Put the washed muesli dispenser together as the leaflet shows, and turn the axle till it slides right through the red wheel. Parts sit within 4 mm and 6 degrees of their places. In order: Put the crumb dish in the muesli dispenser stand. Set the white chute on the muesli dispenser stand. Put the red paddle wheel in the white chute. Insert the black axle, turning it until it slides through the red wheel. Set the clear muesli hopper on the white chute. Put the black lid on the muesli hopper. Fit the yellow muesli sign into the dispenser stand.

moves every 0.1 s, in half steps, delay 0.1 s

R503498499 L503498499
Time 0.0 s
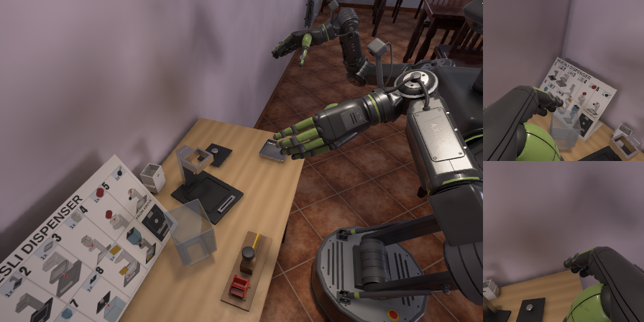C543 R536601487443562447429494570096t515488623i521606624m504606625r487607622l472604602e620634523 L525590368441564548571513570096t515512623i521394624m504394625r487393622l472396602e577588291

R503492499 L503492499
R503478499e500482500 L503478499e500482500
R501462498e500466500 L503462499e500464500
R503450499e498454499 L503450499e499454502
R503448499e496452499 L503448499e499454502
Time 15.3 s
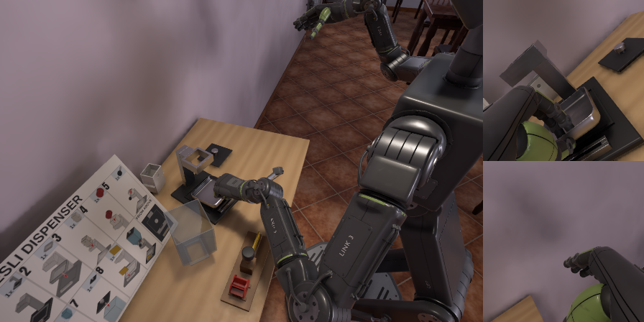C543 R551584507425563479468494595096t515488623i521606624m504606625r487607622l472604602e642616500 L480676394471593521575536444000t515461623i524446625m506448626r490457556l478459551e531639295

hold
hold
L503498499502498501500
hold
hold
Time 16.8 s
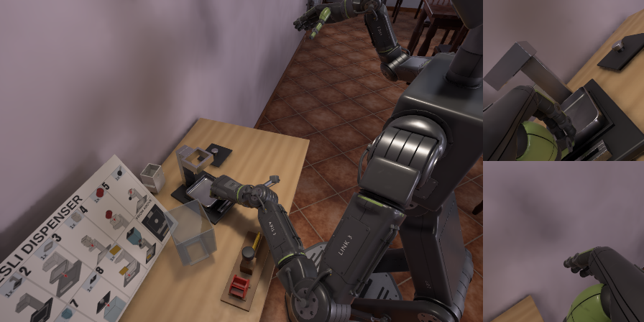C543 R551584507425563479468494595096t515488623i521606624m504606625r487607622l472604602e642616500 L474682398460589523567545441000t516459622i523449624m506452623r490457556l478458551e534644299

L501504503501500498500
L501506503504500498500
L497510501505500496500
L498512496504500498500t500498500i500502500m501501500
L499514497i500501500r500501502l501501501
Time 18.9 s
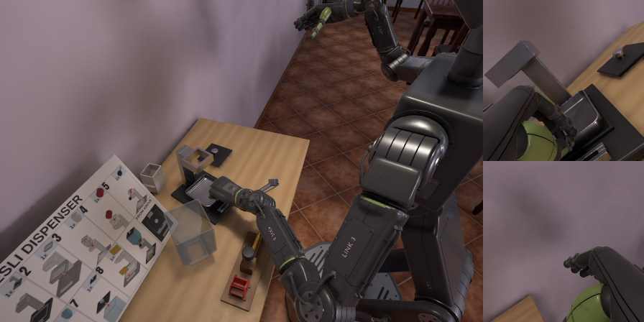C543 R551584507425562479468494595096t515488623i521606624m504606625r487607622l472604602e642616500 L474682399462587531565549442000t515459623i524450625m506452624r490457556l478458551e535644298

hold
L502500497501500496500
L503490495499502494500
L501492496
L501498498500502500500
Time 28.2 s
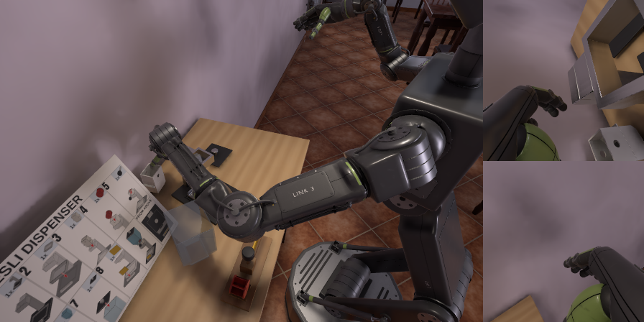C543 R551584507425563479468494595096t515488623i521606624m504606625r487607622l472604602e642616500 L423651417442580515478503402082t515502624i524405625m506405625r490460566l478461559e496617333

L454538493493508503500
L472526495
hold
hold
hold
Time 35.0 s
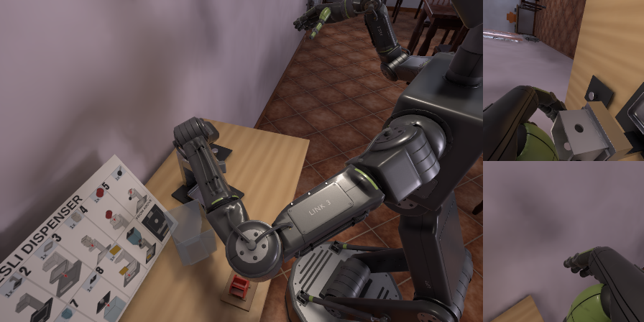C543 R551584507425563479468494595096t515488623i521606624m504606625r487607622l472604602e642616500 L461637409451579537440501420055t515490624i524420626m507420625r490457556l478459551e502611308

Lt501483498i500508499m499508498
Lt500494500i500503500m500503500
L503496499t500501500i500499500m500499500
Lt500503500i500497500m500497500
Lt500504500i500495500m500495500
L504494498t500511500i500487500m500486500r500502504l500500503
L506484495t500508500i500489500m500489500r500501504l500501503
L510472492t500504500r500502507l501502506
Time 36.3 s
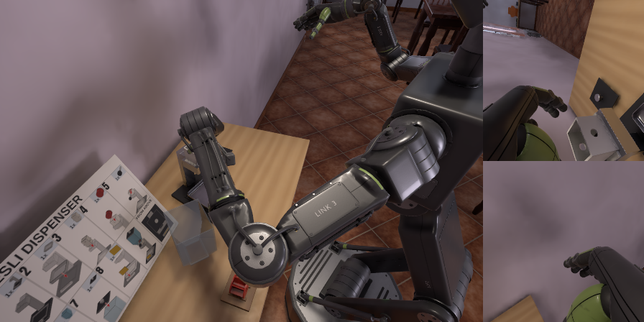C543 R551584507425563479468494595096t515488623i521606624m504606625r487607622l472604602e642616500 L466627403449580532448501415079t515500625i524406626m506406626r490459564l478461559e504604301

L514492459498470492500r500500502
L504488462497470493500
L499484470497472493500
L498486482498482496500
hold
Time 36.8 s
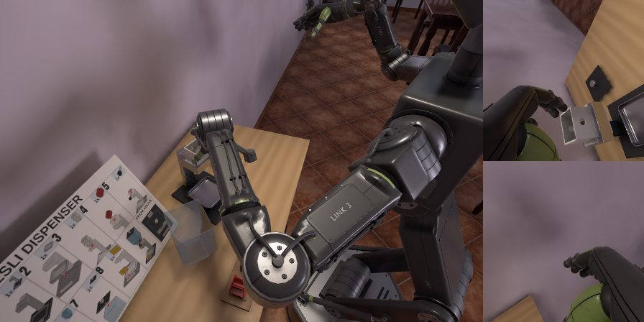C543 R551584507425563479468494595096t515488623i521606624m504606625r487607622l472604602e642616500 L467625394448584517471502404079t515500625i524406626m506406626r490459566l478461559e508598294

hold
hold
B500497500
B500489500
B500476501
B500464501
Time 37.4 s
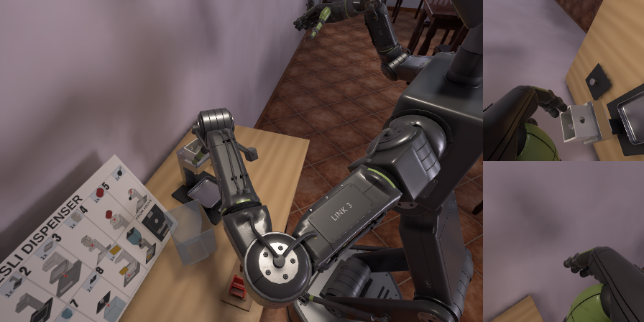C543 R552583508425563479468493595096t515488623i521606624m504606625r487607622l472604602e646616504 L468625395448584517471502404079t515500625i524406626m506406626r490459566l478461559e511598298

B499455501
B499448501
B500443501
B500443501
B499445501
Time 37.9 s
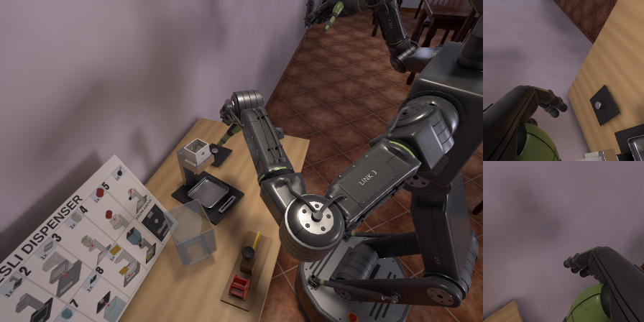C543 R571584530425562478468494594096t515488623i521606624m504606625r487607622l472604602e664616526 L487625416448584517471501404079t515500625i524406626m506406626r490459566l478461559e530598319

B499449501
B500457501
B500466500
B500478500
B500490500
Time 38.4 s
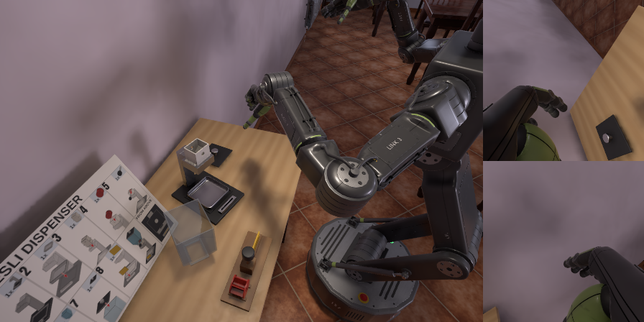C543 R587584549425562478468494594096t515488623i521606624m504606625r487607622l472604602e677616542 L503624435448584517471501404079t515500625i524406626m506406626r490459566l478461559e545598334

hold
hold
hold
hold
hold
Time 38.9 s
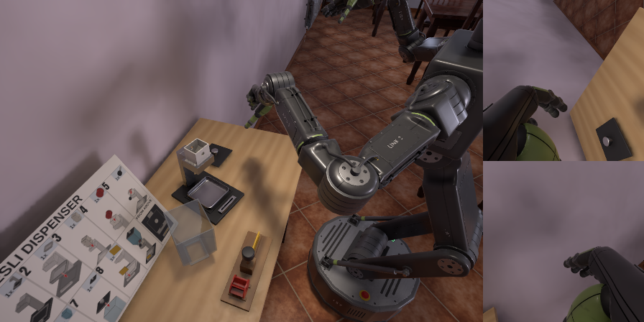C543 R586583548425563478467494594096t515488623i521606624m504606625r487607622l472604602e678616542 L503625434448584517471502404079t515500625i524406626m506406626r490459566l478461559e545598335

hold
hold
hold
hold
Lt500501500i499499500m500504499
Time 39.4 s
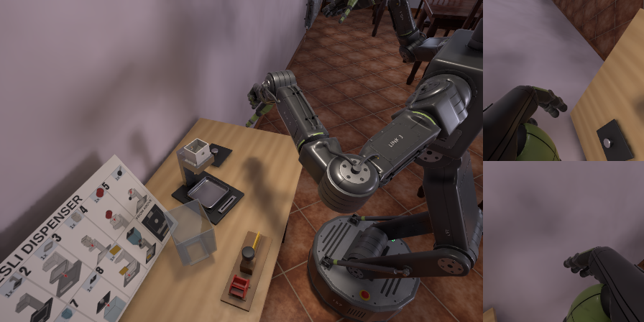C543 R586584549425563478467494594096t515488623i521606624m504606625r487607622l472604602e678616542 L503625435448584517471501404079t515500625i524406626m506406626r490459566l478461559e545598335

Lt500504500i497495500m499522493
Lt500508499i494491499m498540477
Lt500510498i493490498m499541460
Lt500508498m502526458
Lt500505499i497497499
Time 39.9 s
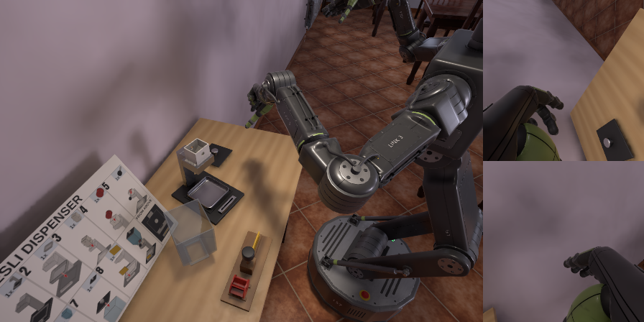C543 R586584549425563478467494594096t515488623i521606624m504606625r487607622l472604602e678616542 L503625435448584517471501404070t515507624i518397625m505446602r490459566l478461559e545598335

hold
Lm500501497
hold
hold
L504492483507480490500t500494501i500503501
L505488465511460481500t500482502i500512502
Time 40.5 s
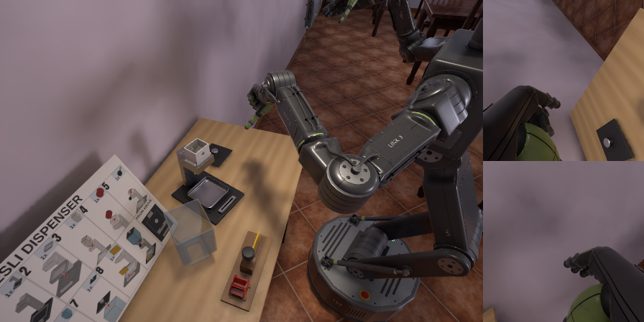C543 R586584548425563478467494594096t515488623i521606624m504606625r487607622l472604602e678616542 L503625435448584517471501404072t515512623i515394624m506456575r490459566l478461559e545598335

L508492450513452477500
L509498441515450479500t500487500i500513500
L510504432515450479500t500489500i500511500
L509508426515452481500t500486500i500511500
L508514421515452481500t500492500i500512500
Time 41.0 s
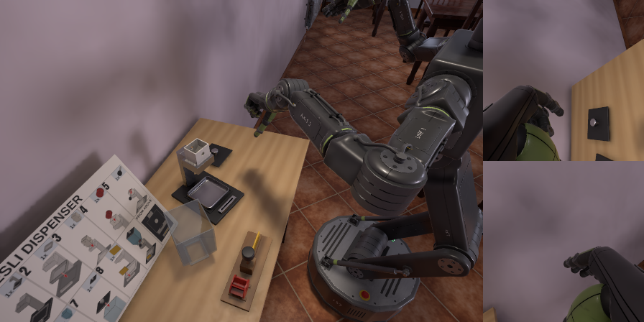C543 R586584548425563478467494594096t515488623i521606624m504606625r487607622l472604602e678616542 L505625418461592508520516403040t515490624i515413626m506456575r490459566l478461559e560577321

L507516415515450481500i500511500
L508518411515450481500t500498500i500505500
L507522408515450481500i500503500
L507526405517450482500t500497500
L506526402517450482500t500497499i500507499m500500499r500500499
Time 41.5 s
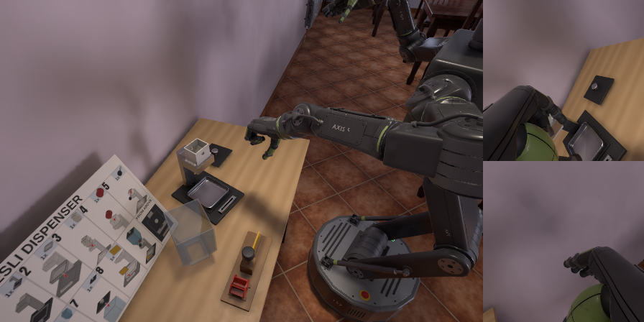C543 R586584548425563478467494594096t515488623i521606624m504606625r487607622l472604602e678616542 L507630397474596506560522423027t515483625i515424626m506457575r490459566l478461559e575564316

R503498499 L505528401517450482500t500499500i500501500r500501500
L502530402516450484500
L501530403516450484500
L501530406516450484500m500500501
L498532407517450485500e536520486
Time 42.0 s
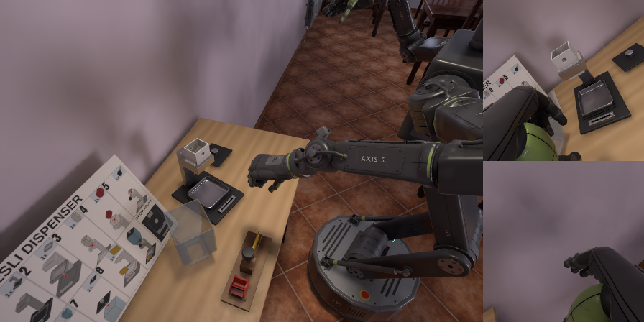C543 R586584548425563478467494594096t515488623i521606624m504606625r487607622l472604602e678616542 L507639370485598513591519463025t515481624i515426626m506457574r490460566l478461559e590563311

L497532408517452485500e530520489
L498532411517452485500e519516494
L496530415517450485500e513512495
L494530421517450485500e506516495
L493530422517452485500
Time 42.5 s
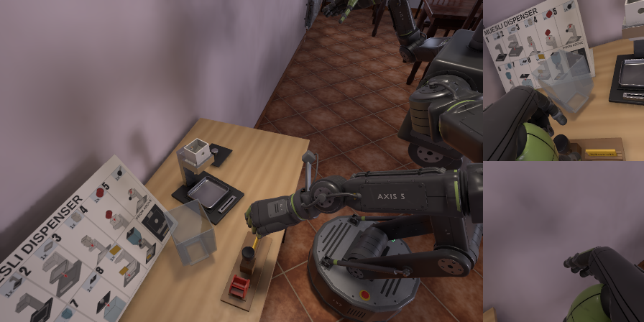C543 R586584548425563478467494594096t515488623i521606624m504606625r487607622l472604602e678616542 L506649343491596527599505516025t515481625i515426626m506457575r490460566l478461559e597569308

L491528428519452486500
L490528433520452485500
L489526439520452485500
L488526443520452485500
L488522450522452486500
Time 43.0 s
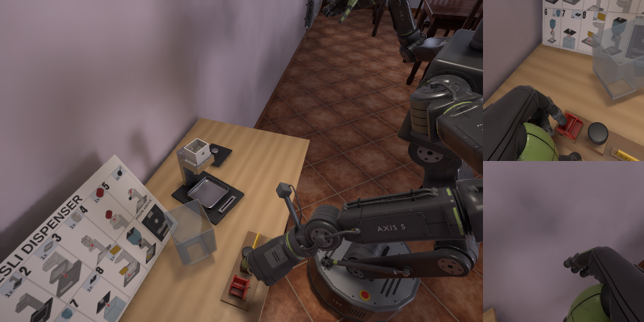C543 R586584548425563478467494594096t515488623i521606624m504606625r487607622l472604602e678616542 L503658325489591541581484556025t515481625i515426626m506457575r490460566l478461559e593571308

L487522455522452486500
L487522459522454486500
L487520467522454486500e477522501
L485518473523454484500
L486516478522458486500
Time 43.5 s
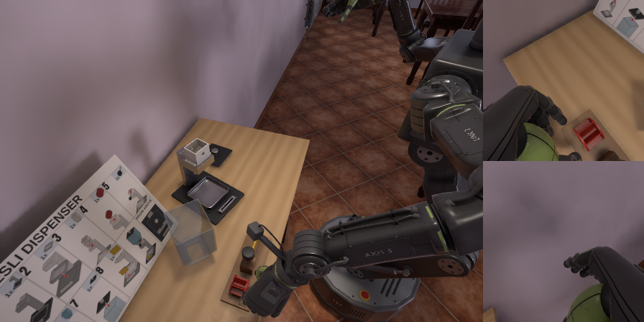C543 R586584548425563478467494594096t515488623i521606624m504606625r487607622l472604602e678616542 L499664315480582554546459579025t515481625i515426626m506457575r490460566l478461559e586577308

L493508488514474490500
L499500497
L502496501500498500500
hold
hold
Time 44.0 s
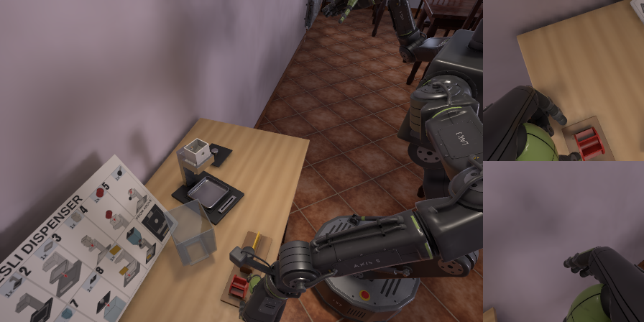C543 R586584548425563478467494594096t515488623i521606624m504606625r487607622l472604602e678616542 L497666313476578558530450581025t515481625i515426626m506457575r490460566l478461559e583578309

L498508506t500493500i500506500
L495520511t500487500i500512500
L490524515501500503500t500488500i500513500
L490524515t500497500i500504500
L491522516t501494498i501507498m500500499r500499499
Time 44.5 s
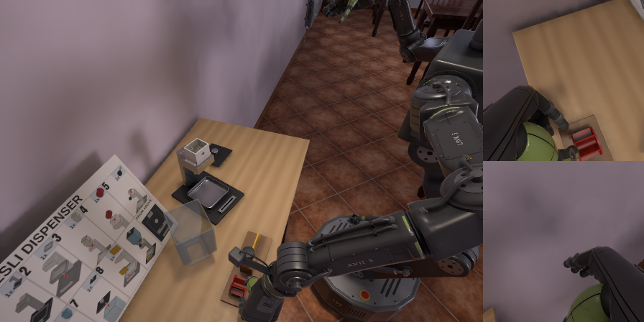C543 R586584548425563478467494594096t515488623i521606624m504606625r487607622l472604602e678616542 L495670314476578558530450581009t515471625i515436626m506457575r490460566l478461559e581579310

L493522517502500501500t500496500i500503500r500499500
L493522517t501494498i501507498r500500499
L495522518t501489497i502512496m500500497r500500497l500500498
L497520515t500499500i500501500m500500501r499500500l501500500
L497514512t500495499i500504499m500500499r500500499l501500499
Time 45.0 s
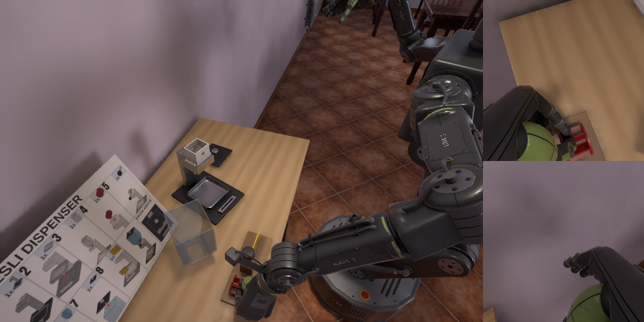C543 R586584548425563478467494594096t515488623i521606624m504606625r487607622l472604602e678616542 L493676319475577558531449580000t516463623i517446623m506457573r490460565l478461559e575582311

L499508509t500499500i499500500m500500498r500499498l500500498
Lt500496499i501505499r500500497
Lm500500497r500500497l500500498
Lt499498500i500501500m500500497r500500497l501499498
Lt500499500m500500497l501499498
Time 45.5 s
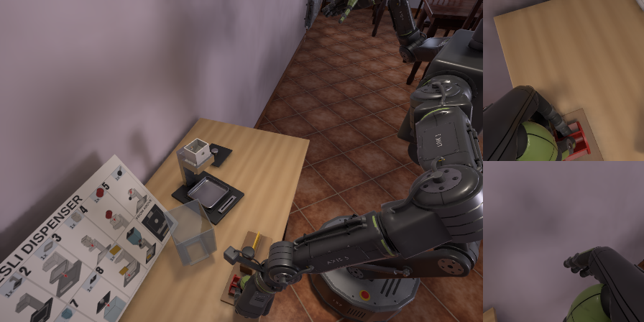C543 R586584548425563478467494594096t515488623i521606624m504606625r487607622l472604602e678616542 L492679320475577558531449580000t516461623i517447624m506456570r490460562l478460556e573582312

Lt500498500m500500497r500499498l500499498
hold
L501498503
Li500502500
L501498503
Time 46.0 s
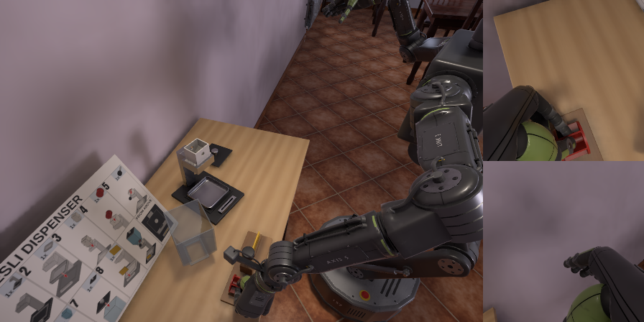C543 R586584548425563478467494594096t515488623i521606624m504606625r487607622l472604602e678616542 L492679321475577558531449580000t516461624i517447624m506456567r490459559l478459554e573582312

Lt500497499
Li501503499
L502494501
L502482501
L502466501499500502500i500503499
L504448501494504501500
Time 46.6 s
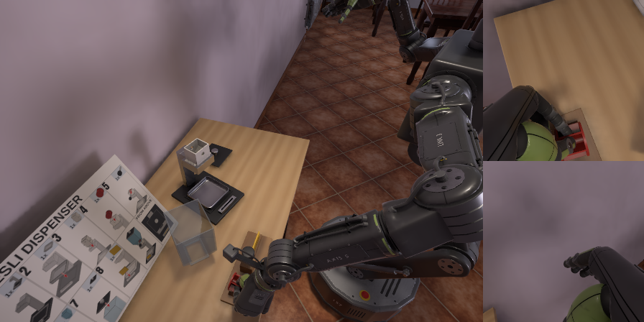C543 R586584548425563478467494594096t515488623i521606624m504606625r487607622l472604602e678616542 L491676321475577558531450581000t516461623i517447625m506456566r490459559l478459554e575581312

L505434503490508500500
L503420517489508502500e533476491
L502412533489510502500e532476493
L498410549488510504500t501496499i501504499e522480496
L495414560488510504500t501495498i501505498m500499499r500499499l500500499e512478501
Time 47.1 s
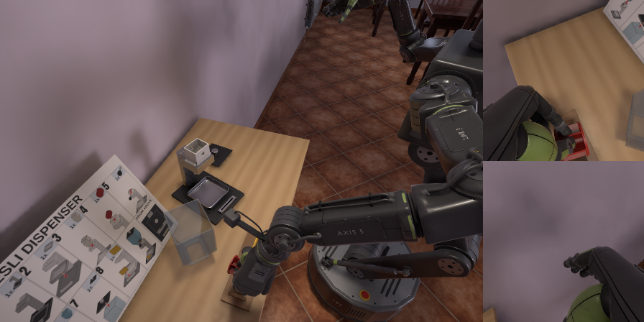C543 R586584548425563478467494594096t515488623i521606624m504606625r487607622l472604602e678616542 L492655327478583551538459583000t516461623i517447625m506456566r490459559l478459554e582574310

L491420569489508505500t501494498i501506498m500499498r500499498l500499498e501486503
L487428576489508505500t501493498i501507497m500499498
L482434582489508505500t501492497i501508497m500500498r499499498
L480438586489508505500t501490497i501509496m500500498l500500499
L476444588491508506500
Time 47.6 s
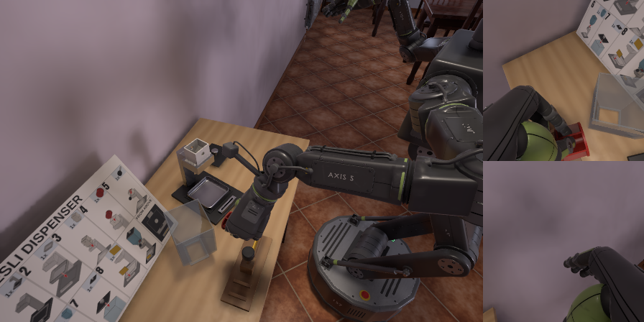C543 R586584548425563478467494594096t515488623i521606624m504606625r487607622l472604602e678616542 L488636347478587544546470584000t516460623i517448624m506455564r490457557l478458552e578573312

L473448588491508506500
L472454590491506506500
L468460592491506506500t501495498i501506498r500500499
L464464594493506507500t500498499i500503499
L461468592492504509500m500500501r500500501l501500501
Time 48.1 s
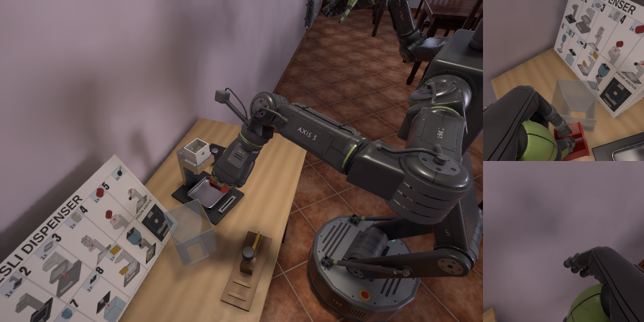C543 R586584548425563478467494594096t515488623i521606624m504606625r487607622l472604602e678616542 L479624372475589538552479583000t516461623i517447624m507455563r490457556l478458551e559582321

L459472591492504509500m500500502
L458478593492506509500t501496499r500501502
L459484588490504510500t501497499l501501501e431542583
L461488582490504510500t501496499m500500501
L465490573492504509500t501497499
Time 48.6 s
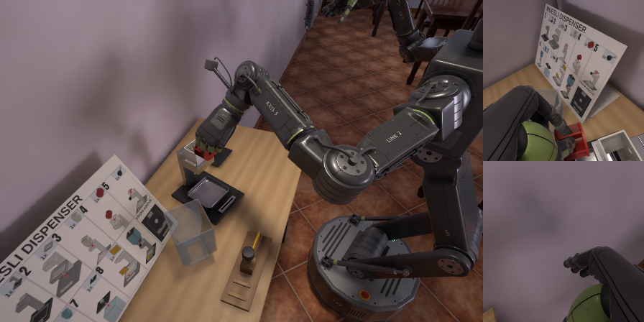C543 R586584548425563478467494594096t515488623i521606624m504606625r487607622l472604602e678616542 L467619396470590531557491582000t516461623i517447624m507455565r490458558l479459553e540595342

L469498563492504509500t501496499
L474500552493502510500t501497499
L480500540494502508500
L490498522
hold
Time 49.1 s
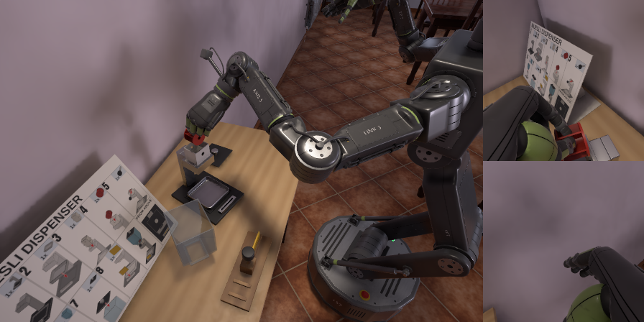C543 R586584549425563478467494594096t515488623i521606624m504606625r487607622l472604602e678616542 L460619409465590526559500581000t516461623i517447624m507455565r490458558l479459553e533599355

hold
hold
hold
L504504501497494498500
L506508499495490494500
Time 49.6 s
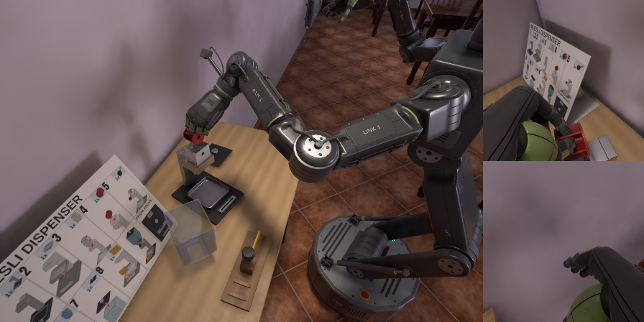C543 R586584548425563478467494594096t515488623i521606624m504606625r487607622l472604602e678616542 L460620409465590525558500582000t516461623i517447624m507455566r490458558l479459553e533599356

L504510501493488493500
L504510501493490493500
L504504501496494495500
hold
hold
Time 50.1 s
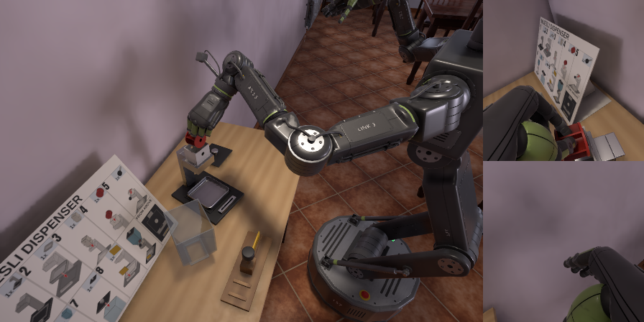C543 R586584549425563478467494594096t515488623i521606624m504606625r487607622l472604602e678616542 L461622409469593518552501586000t516461623i517447624m507455566r490458558l479459553e531600360

hold
L503510499500498500500
L503522499
L503528499
L503528499
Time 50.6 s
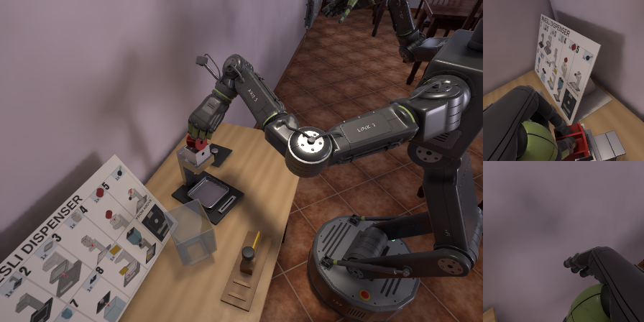C543 R586584549425563478467494594096t515488623i521606624m504606625r487607622l472604602e678616542 L461626409468593518551501586000t517461623i517447624m507455566r490458558l479459553e532601360

L504530498t499497499
L505536496t497495499i501504499
L508544496t497494498i501506498m500500499r500499499l500499499
L508550496498498496500t497493498i501507498m500500498r500499498
L512548493t497492497i500508497
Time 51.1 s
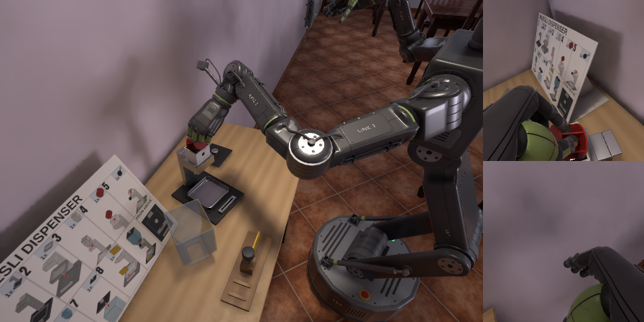C543 R587584549425562478468494594096t515488623i521606624m504606625r487607622l472604602e678616542 L459629410465592519551501586000t520461623i518448624m507455565r490458557l478459552e532603360

Lt497490497i500509497m500500498l500500499
hold
Lt497491497
L516538491r500499499
L512528493498500496500
L508516496499500497500
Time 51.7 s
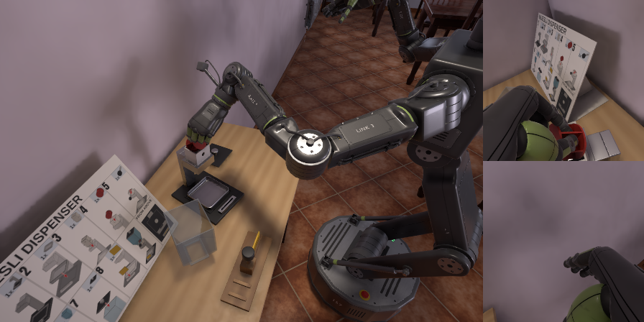C543 R587584549425562478467494594096t515488623i521606624m504606625r487607622l472604602e678616542 L459629410465592519551502586000t520460623i518447625m507455563r490457556l478459551e532603360

L504508498
L502500501501498498500
L501498503
L499494502503500502500
L503490499509500508500
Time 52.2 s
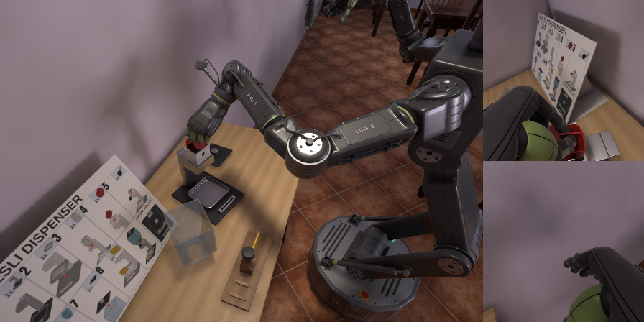C543 R586584548425563478467494594096t515488623i521606624m504606625r487607622l472604602e678616542 L459628410465592519551501586000t517460623i517447625m507455563r490457556l478459551e532603361

L507486497512500518500t500490497i502511496
L508484496516502523500t500492498i502509497e513496463
L506486495518502527500t500496499i501505498e515496460
L508488496518504527500t499497499i500503499m500500501r500501501l501500501e519496455
L509490497518504527500m500500502r500501502
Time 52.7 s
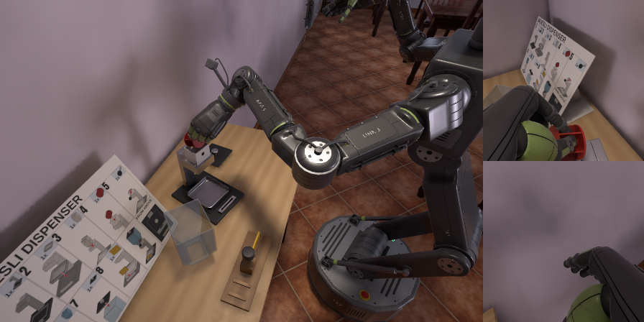C543 R586584548425563478467494594096t515488623i521606624m504606625r487607622l472604602e678616542 L459625410448579533552499585000t517460624i517447625m507455563r490457556l478459551e536602351

L509490494518504530500l501500502
L509494494521506529500t500497499m500500502
L508496496520506528500
L508498496517504524500
L506500499511502515500
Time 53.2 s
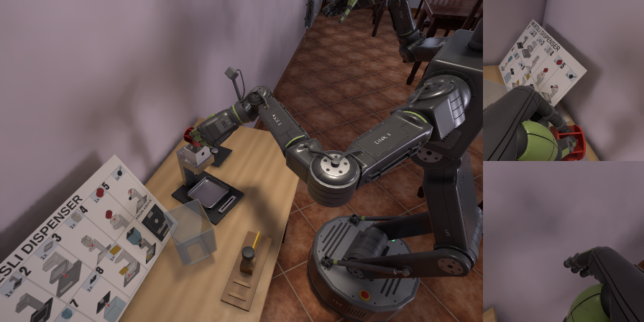C543 R586584548425563478467494594096t515488623i521606624m504606625r487607622l472604602e678616542 L460623409432556547556498583000t517460624i516446625m507455565r490458558l479459553e541601340

L504498501
hold
hold
L502498497498500499500
L503500495495500497500
L503500492489498495500
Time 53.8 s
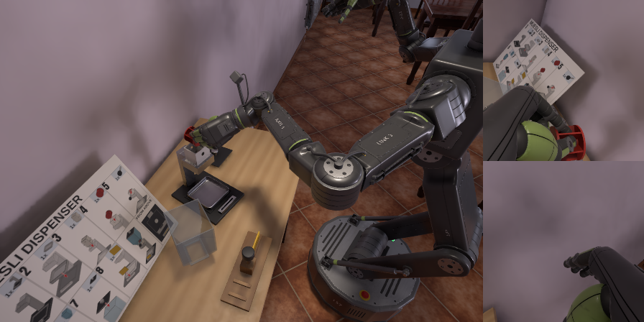C543 R586584549425563478467494594096t515488623i521606624m504606625r487607622l472604602e678616542 L460623409431554548556498583000t517460624i516446625m507455565r490458558l479459553e542601340

L503502495
L503506499
L503506499
L503506499
L503506499
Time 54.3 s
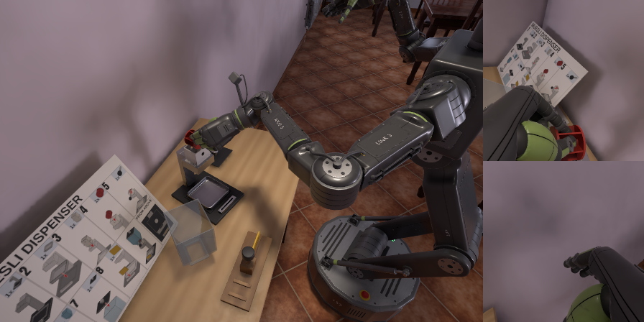C543 R586584548425563478467494594096t515488623i521606624m504606625r487607622l472604602e678616542 L460625408432558545555501583000t517460624i516446625m507455565r490458558l479459553e542602340

L503508499
L503510499
L503508499
L503508499
L503508499
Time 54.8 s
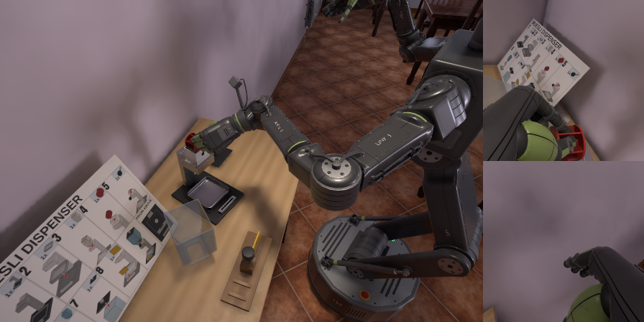C543 R586584548425563478467494594096t515488623i521606624m504606625r487607622l472604602e678616542 L460628408432558545555501583000t517460624i516446625m507455565r490458558l479459553e542602340

L503510499
L503510499498500499500
L503508499
L503506499498500496500
L503506499496500492500
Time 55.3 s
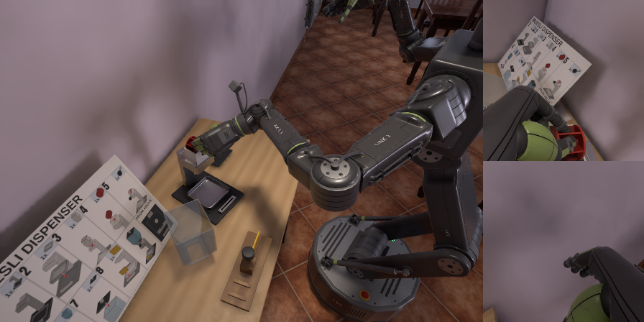C543 R586584548425563478467494594096t515488623i521606624m504606625r487607622l472604602e678616542 L460632408432559544555501583000t517460624i516446625m507455565r490458558l479459553e542603341

L502504501491500489500
L499504502490500486500
L499504502489500485500
L500502500489500485500
L502502501489500485500
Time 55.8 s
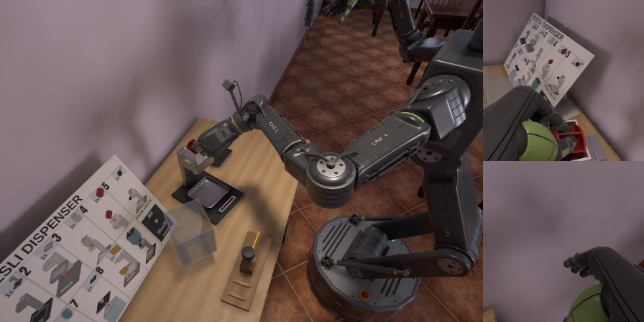C543 R586584549425563478467494594096t515488623i521606624m504606625r487607622l472604602e678616542 L460634409440570539556502583000t517460624i516446625m507455565r490458558l479459553e539604344

L502502501489500488500
L502502501492500490500
L503502499494500491500
L501500498496500495500
hold
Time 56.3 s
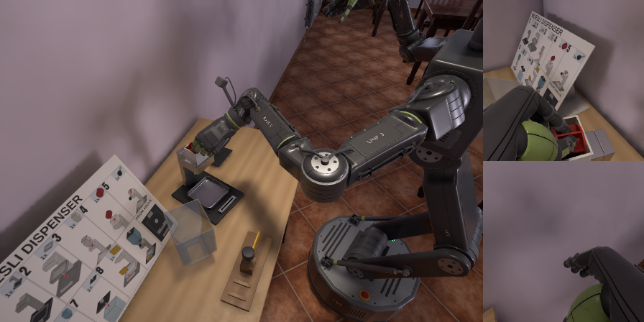C543 R586584548425563478467494594096t515488623i521606624m504606625r487607622l472604602e678616542 L460635409448578533556502583000t517460624i516446625m507455565r490458558l479459553e538605347

L503500499498500499500t501496499i500505498r500500501l500501500
Lt501497499i501504498
hold
Li500503499
Lt500499500i500501500
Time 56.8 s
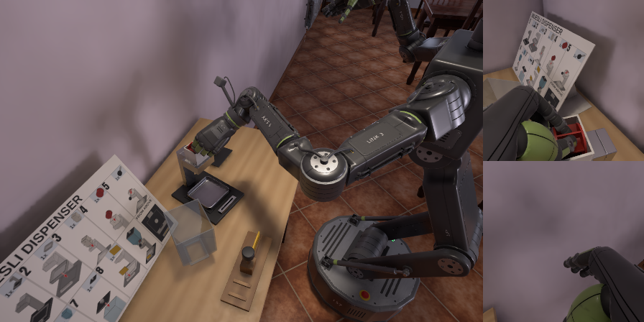C543 R586584549425563478467494594096t515488623i521606624m504606625r487607622l472604602e678616542 L460636409449579532556503583000t518460624i517446625m507455566r490458559l478460553e538605348

Lt500501500i500499500
Lt500503500i500497500
L503498499
L503496499
hold
